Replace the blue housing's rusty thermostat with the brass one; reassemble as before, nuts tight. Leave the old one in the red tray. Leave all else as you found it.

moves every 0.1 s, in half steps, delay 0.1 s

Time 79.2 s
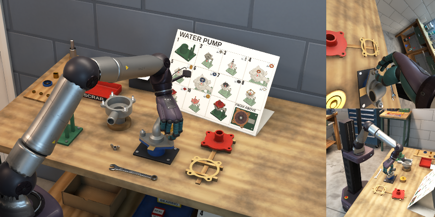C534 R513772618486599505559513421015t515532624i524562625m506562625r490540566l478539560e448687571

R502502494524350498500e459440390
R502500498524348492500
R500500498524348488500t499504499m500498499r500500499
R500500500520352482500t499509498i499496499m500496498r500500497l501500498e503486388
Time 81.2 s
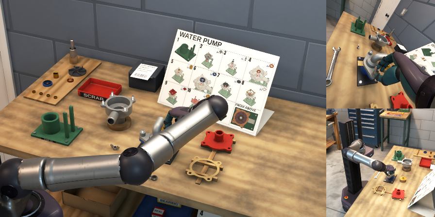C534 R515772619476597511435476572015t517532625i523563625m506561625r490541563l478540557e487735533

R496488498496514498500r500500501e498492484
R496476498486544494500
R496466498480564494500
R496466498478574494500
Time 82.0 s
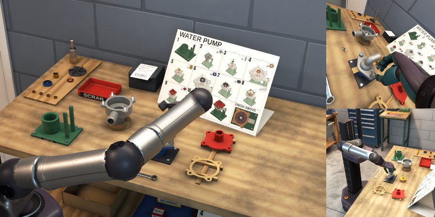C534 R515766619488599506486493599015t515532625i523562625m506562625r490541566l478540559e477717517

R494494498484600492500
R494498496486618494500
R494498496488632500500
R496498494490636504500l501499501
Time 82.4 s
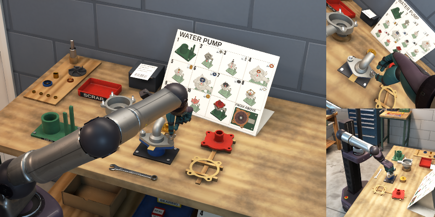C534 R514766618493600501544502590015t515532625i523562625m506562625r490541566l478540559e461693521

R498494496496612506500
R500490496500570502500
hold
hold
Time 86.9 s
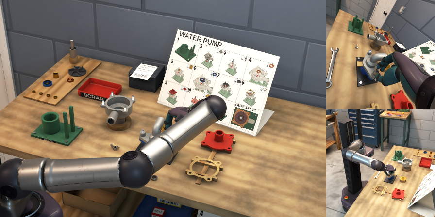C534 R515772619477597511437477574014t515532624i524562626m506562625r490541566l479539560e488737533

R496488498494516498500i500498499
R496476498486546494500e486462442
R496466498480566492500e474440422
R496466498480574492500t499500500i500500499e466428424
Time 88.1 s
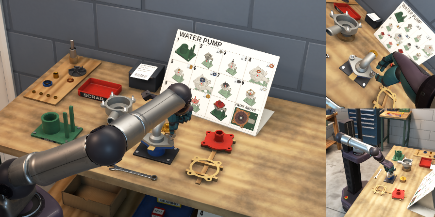C534 R515766618493600501536502593015t515532624i524562625m506562625r490541566l479539560e462694520

R498498494492644512500
R500492494492648518500e399420639
R500488494490650518500e437458626
R498490496486654514500e475490618
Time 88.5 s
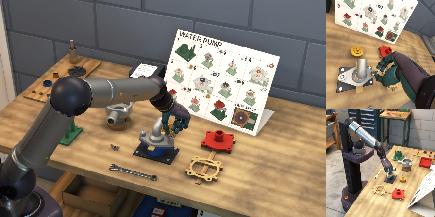C534 R514767618486599503591512540015t515532624i524562625m506562625r490541566l479539560e444678541

R498492500480656510500
R496494502474658508500
R494496504472658504500
R490498504472656498500e553572626
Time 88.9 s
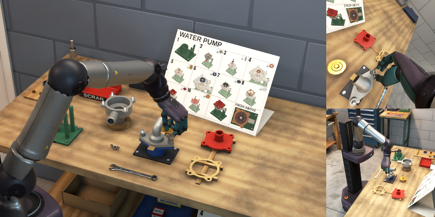C534 R514766617483598508588518455015t515532624i524562625m506562625r490541566l479539560e446682560

R488512506476626496500
R488534504482578496500
R494544500496506502500
R500536496510436506500
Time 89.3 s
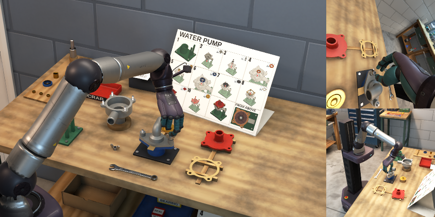C534 R513768618489599505543509410015t515532624i524562625m506562625r490541566l479539560e452690572

R504520494520384506500e474448414
R504506494524356500500e463440392
R502502496524346494500
R500500498524344490500t499501500
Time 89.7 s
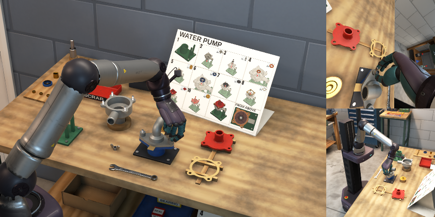C534 R514772618483598507585518451016t516531624i524562626m506562625r490541566l479539560e447682557

R500500498520346484500e493480382
R500498500516350478500t499502500
R500498502514354476500t498502500
R500498504512358478500e589574354
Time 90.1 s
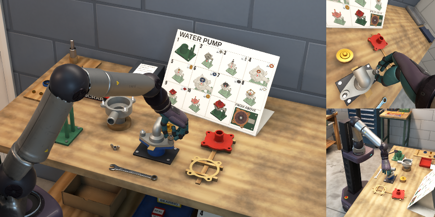C534 R514772618486599503593512534016t516531624i524563626m506562625r490541566l479539560e448680539

R500496504512360484500i500498499
R504494502514362490500
R504490500516362496500i500498499
R504492500520376502500
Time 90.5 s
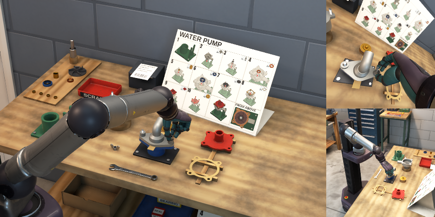C534 R514773619493600500543503590015t514532624i524562625m506562625r490541566l479539560e468702517

R504494498522394506500t500501500e594664482
R504498498520410510500
R502498500518418514500i500498500
R500500500518420512500
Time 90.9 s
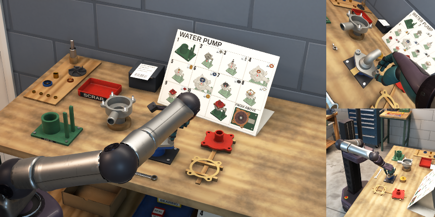C534 R515772619489599506486493599015t516531625i524562625m506562625r490541566l479539560e481725516

R500500502520422510500
R498500500522422510500t498501499
R498500500522424510500
R498500500516442508500
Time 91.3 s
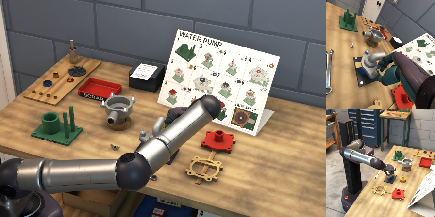C534 R515772619480597510446480582015t516532624i524562625m506562625r490541566l479539560e487736528

Ri499498500
R498490500498504500500e498500498
R496478498488538494500e490474452
R496468498482562492500i500498499
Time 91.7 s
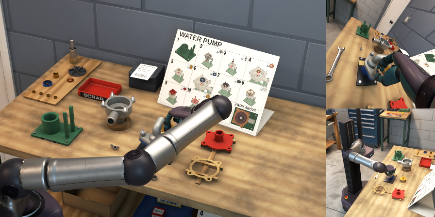C534 R515772619476596510435476572015t515532624i523561626m506562625r490541566l479539560e488738531

R496464498478572492500t499501500
R496472498480576492500t500500501i500501500
R496480498482578490500
R494488498484578488500t501499500
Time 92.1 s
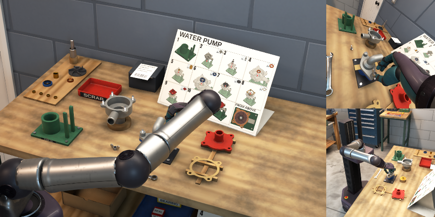C534 R515767619484598507467488594014t514532624i523560625m506562625r490541566l479539560e482725519

R494490496484580486500t501500500
R494494496484594490500e420374476
R494496496486614492500
R494498496488630498500
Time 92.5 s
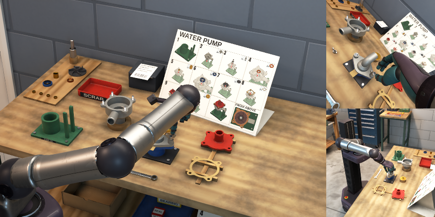C534 R515766618492600502514499599014t515532625i523561625m506562625r490541566l479539560e470706515

R494498496490638504500
R496496496494622506500e373368611
R500492496500582504500
hold
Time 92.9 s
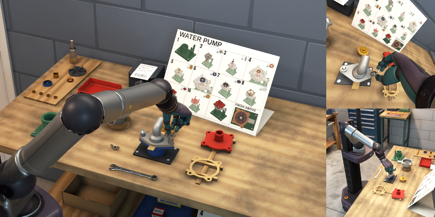C534 R514766618491600501575506566014t515532625i523561625m506562625r490541566l479539560e450683530

hold
R500498498500504500500
R498498498
hold
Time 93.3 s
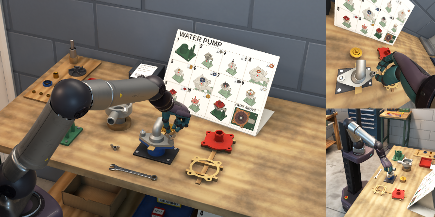C534 R514766618491600503582505557014t515532625i523561625m506562625r490541566l479539560e448681531

R498498498500506500500
R498500498496542508500
R498500498494586518500
R496498500490624520500e471482604
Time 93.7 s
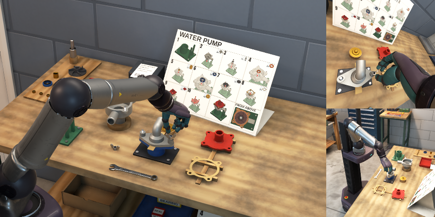C534 R514766617489599503587508548014t515532625i523561625m506562625r490541566l479539560e446679537

R496494498484644516500
R496494498478654512500
R496494498474656508500e535542622
R492496502472658502500
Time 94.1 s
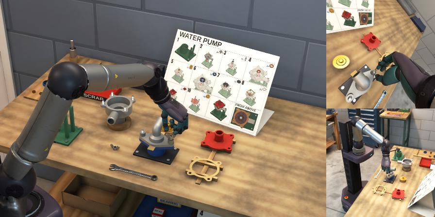C534 R514766618482598507594519472014t515532625i523561625m506562625r490541566l479539560e446681555

R490496502472654496500
R490498504476618494500
R492498502484570494500
hold
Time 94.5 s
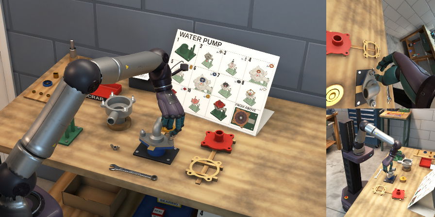C534 R513765618489599505547510412014t515532625i523561625m506562625r490541566l479539560e452690571

hold
hold
hold
R500522500e514510500
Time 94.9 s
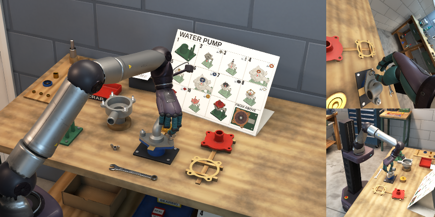C534 R513765618490599504540508409014t515532625i523561625m506562625r490541566l479539560e452690572

R500542498502492502500
R502546496510452506500
R504530494518404508500
R504512492524368504500e465438398
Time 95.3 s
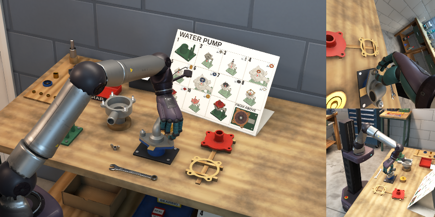C534 R513771618486599505558513419014t515532625i523561625m506562625r490541566l479539560e452689568

R502502492524350498500i501501500e459440384
R502500496526346492500e465452380
R502500498524344488500
R502498500520348482500e501490380
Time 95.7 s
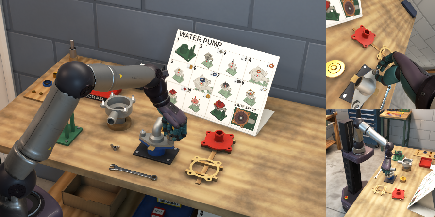C534 R514772618482598506598518491016t516531625i524563625m506562625r490541566l479539560e447680549

R500498500516352476500t498501499i500499500
R500498502512358476500e565552362
R500498502512360480500
R502494502512362486500i500498499
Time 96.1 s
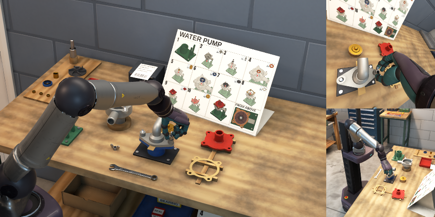C534 R514773618491600500575507566016t515532624i524563626m506562625r490541566l479539560e455686529

R504492502516362492500
R504492500518368498500
R504494500520384504500t500501500i499498500
R504496498520402508500e582650504
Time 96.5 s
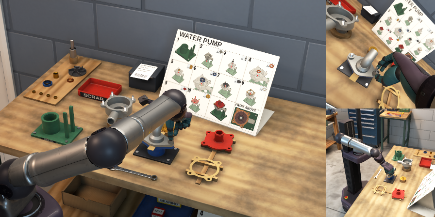C534 R515772619493600503511498599016t516531624i524562625m506562625r490541566l479539560e474713514

R502500500518414512500i499498500
R502500500518420514500i500498500
R500500500518420512500t498502500
R500502500520422510500
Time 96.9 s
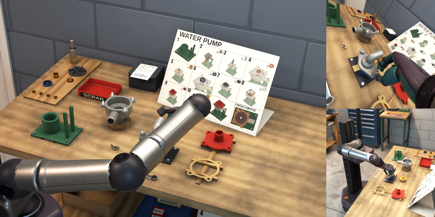C534 R515772619484598508466487593015t516531625i523561626m506562625r490541566l479539560e484731520

R498502500520422508500
R498502502520430508500
R498500502514450506500
R498496500504480504500t498501499i500498499
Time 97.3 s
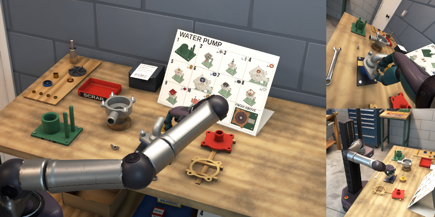C534 R515772619476596511434476571015t515532625i524562626m506562625r490541566l479539560e488739533

R496486498494518498500e496488478
R496476498484548494500i500499499e486464440
R496466496480566492500e476444420
R496464498478574492500e468432422
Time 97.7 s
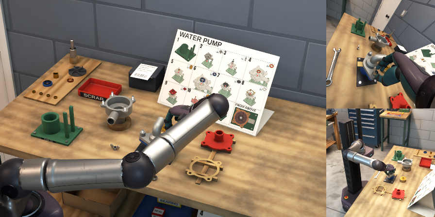C534 R515769619479597509447481583014t514532624i524560625m506562625r490541566l479539560e487735527

R496474498482578490500t501500500i500501500
R494484498484578488500
R494490498484578486500t501499501i500501501
R494492498484584488500
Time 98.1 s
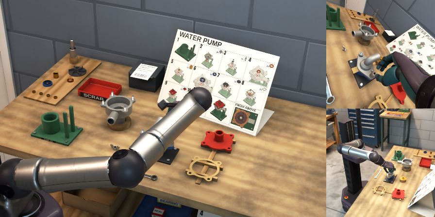C534 R515766619488599505486493599014t515532624i524561625m506562625r490541566l479539560e479722516

R494494498484602492500
R494496496486622496500e384330521
R494498494488634502500
R494500494492640506500
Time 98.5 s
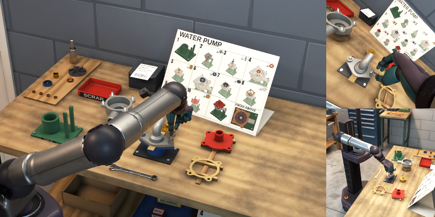C534 R515766618493600501546503589015t515532625i524562626m506562625r490541566l479539560e463697518

R498498494492646514500e371370637
R500494494492652520500
R500490496490656518500e439456632
R498490498484658514500e477488626
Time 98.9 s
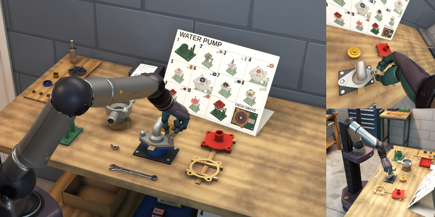C534 R514766618484599504595514526015t515532625i524562626m506562625r490541566l479539560e446680539

R496490500478658510500e511516624
R496494500474658508500e535538626
R492496502472658504500
R490500504472654498500
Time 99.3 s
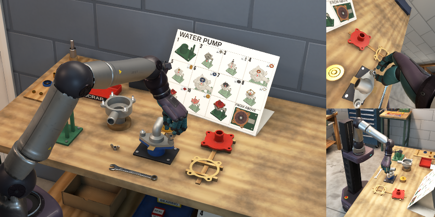C534 R514765617484598508580518442015t515532625i524562626m506562625r490541566l479539560e449683558

R488518506476618496500
R490538504484566496500
R494544500498490502500e514512502
R500534496512422506500e494474444
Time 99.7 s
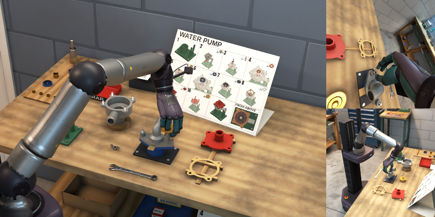C534 R513769618489599505545509411015t515532625i524562626m506562625r490541566l479539560e454691570

R502518494520376506500e476448404
R502506494524354500500e461442386
R502500496524346494500
R502500498524342490500t499501499e475468376
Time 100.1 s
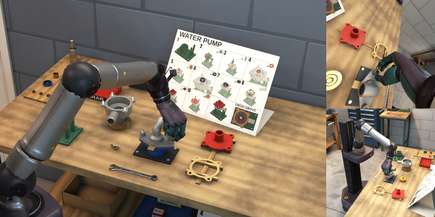C534 R514772618483598506592518465016t516531625i524562626m506562625r490541566l479539560e449682554

R500500500520344484500i500500499
R500498500516346478500t498502499e525514370
R500498502514352476500i500499499
R500496502512356478500e597596349
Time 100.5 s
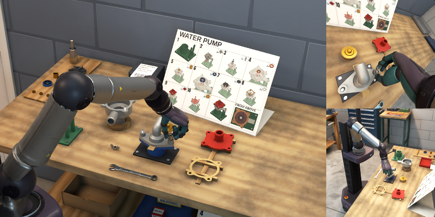C534 R514772618488599502587510548016t515532624i524564625m506562625r490541566l479539560e451683534

R502494504514360484500i500497500
R504492502516362492500
R504492502518366498500
R504494500520382504500
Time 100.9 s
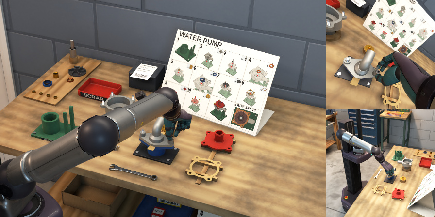C534 R514772619493600501529501596016t515531624i524562626m506562625r490541566l479539560e471707514

R504496498520400508500
R502498500520412512500e566626534
R502500500518418512500
R500500500518420512500t498502500
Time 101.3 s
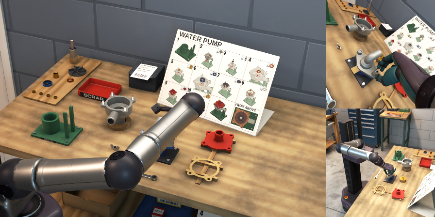C534 R515772619487599507477490597015t516531624i524562626m506562625r490541566l479539560e482729517

R500500500520422510500
R498500502522422510500t498502500
R498500502520428510500i500498499
R498500502514448506500
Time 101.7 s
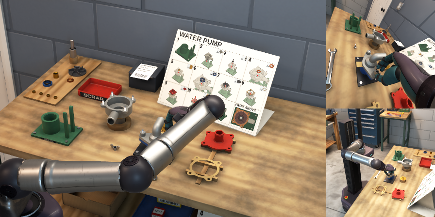C534 R515772619478597511440478577015t515532625i524562626m506562625r490541566l479539560e488739530

R496498500506476504500
R496488498494514498500e494492480
R496476498486546494500e488470442
R496466498480566492500t499501499
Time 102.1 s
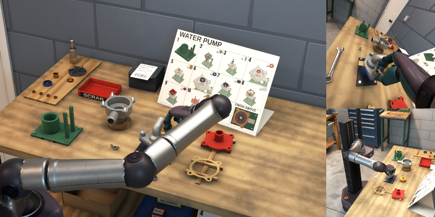C534 R515771619477597510439478576014t514533625i524561625m506562625r490541566l479539560e488739531

R496466498478574492500
R496474498480578490500t501499500i500501500
R496484498484578488500
R494488498484578486500i500501501e448410440
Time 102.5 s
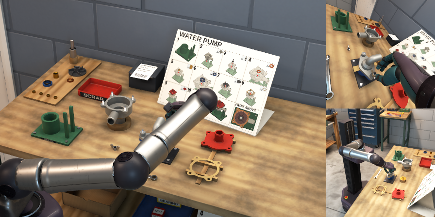C534 R515766619486599506475491596014t514533624i524561625m506562625r490541566l479539560e482727518

R494492498484582488500
R494494498484600492500
R494496496486620494500
R494498494488634500500
